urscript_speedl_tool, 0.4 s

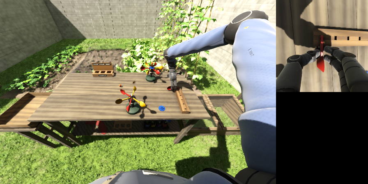R 365 637 724, 23 95 -20, -12 -18 -98, 11, tips 0 -17 176, 15 16 178, -15 16 178. Base. Camera 1508, 0 70 72, 100 0 0

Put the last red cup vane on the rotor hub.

speedl(in_tool([0.001, -0.001, -0.001, 0.00, 0.00, 0.00]), a=5)
rq_move(255)
set_thumb([0.000, 0.009, 0.000])
set_index([0.000, -0.016, 0.000])
set_middle([0.000, -0.014, 0.001])
set_base([0.000, 0.000, 0.000])
